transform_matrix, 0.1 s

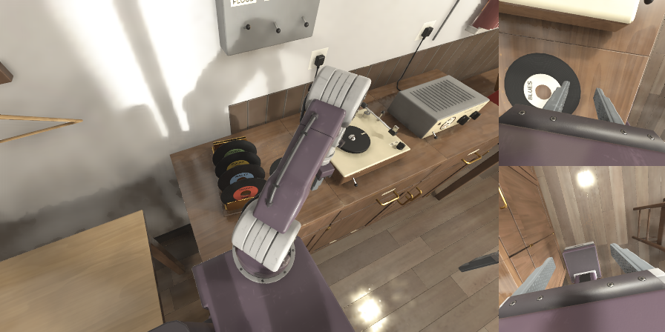R 478 -98 218, 0 0 -100, 0 -100 0, 110. L 369 385 45, 0 0 -100, -8 -100 0, 50. Camera -28 68 779, 24 53 -82, 91 -41 0
right matrix: 1.000 0.001 -0.001 0.478 0.001 -1.000 -0.002 -0.098 -0.001 0.002 -1.000 0.218; gripper: 0.110
left matrix: 0.997 -0.080 0.003 0.369 -0.080 -0.997 0.000 0.385 0.004 0.000 -1.000 0.045; gripper: 0.050

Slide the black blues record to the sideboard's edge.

right matrix: 1.000 0.000 -0.001 0.478 0.000 -1.000 -0.001 -0.098 -0.001 0.001 -1.000 0.217
left matrix: 0.997 -0.080 0.003 0.369 -0.080 -0.997 0.000 0.385 0.003 0.000 -1.000 0.045
